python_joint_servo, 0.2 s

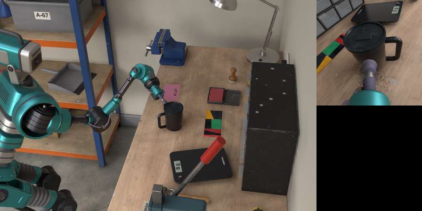R joints 84 -8 7 88 95 101 41, 567 -343 966, -3 -93 -37, -100 3 0, 40. Torso joints 334. Camera -248 -1618 2134, 41 67 -61, 83 -55 -5
arm.servo_j([1.469, -0.131, 0.129, 1.533, 1.660, 1.759, 0.711])
arm.gripper.move(0.040)
torso.move(0.334)

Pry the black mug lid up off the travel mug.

arm.servo_j([1.551, -0.169, 0.229, 1.555, 1.688, 1.816, 0.621])
torso.move(0.333)
